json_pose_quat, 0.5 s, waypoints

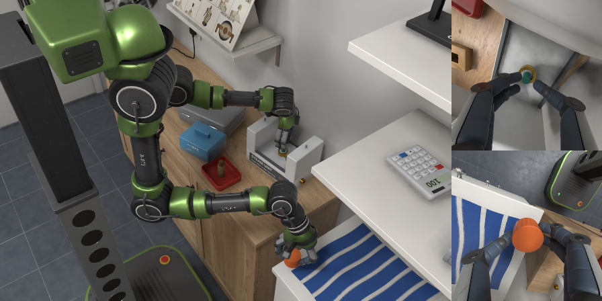R 340 -469 142, -4 7 -100, -44 89 8, 36, tips 0 -27 145, 12 26 146, -12 26 146. L 625 -76 121, -8 -6 -99, 89 45 -10, 19, tips 0 19 145, 12 -16 146, -12 -18 147. Base. Camera -162 -921 1232, 38 60 -71, 84 -55 -2
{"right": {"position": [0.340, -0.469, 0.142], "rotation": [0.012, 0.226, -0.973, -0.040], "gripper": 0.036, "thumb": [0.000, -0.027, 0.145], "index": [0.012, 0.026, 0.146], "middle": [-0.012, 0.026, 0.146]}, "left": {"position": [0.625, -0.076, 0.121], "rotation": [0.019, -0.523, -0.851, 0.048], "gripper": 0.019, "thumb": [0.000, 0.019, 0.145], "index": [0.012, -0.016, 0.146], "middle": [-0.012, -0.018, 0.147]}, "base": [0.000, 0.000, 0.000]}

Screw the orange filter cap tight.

{"right": {"position": [0.339, -0.468, 0.143], "gripper": 0.021, "thumb": [0.000, 0.004, 0.132], "index": [0.012, -0.003, 0.134], "middle": [-0.012, -0.002, 0.135]}, "left": {"position": [0.624, -0.075, 0.197], "rotation": [0.019, -0.523, -0.850, 0.048], "gripper": 0.027, "thumb": [0.000, 0.022, 0.146], "index": [0.012, -0.021, 0.146], "middle": [-0.012, -0.022, 0.147]}}
